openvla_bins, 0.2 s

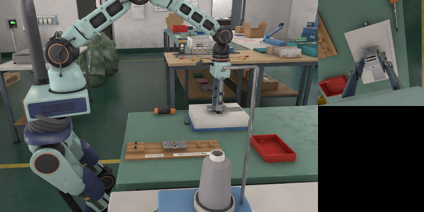R 248 -12 1085, 1 93 36, -4 -36 93, 50. Base. Camera 480, -2 -93 -36

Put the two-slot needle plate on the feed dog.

131 130 136 128 128 128 73 128 128 128
